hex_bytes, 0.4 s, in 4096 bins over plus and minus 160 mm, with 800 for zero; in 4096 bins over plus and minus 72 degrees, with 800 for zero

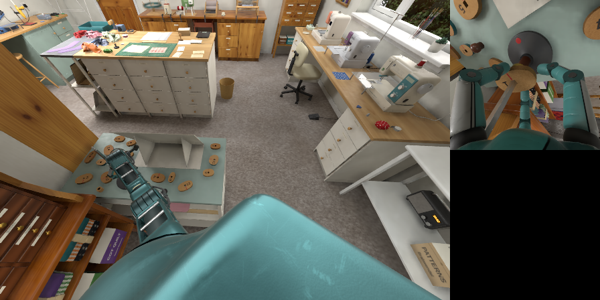R -532 696 383, -35 94 1, 47 19 -86, 57, tips 0 -39 152, 29 17 151, -34 20 153. Base. Head -54 53. Camera 1581, 0 80 60, 100 0 0

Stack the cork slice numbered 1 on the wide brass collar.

83181F893800800800B5B800800800800800800800800800800800800800800
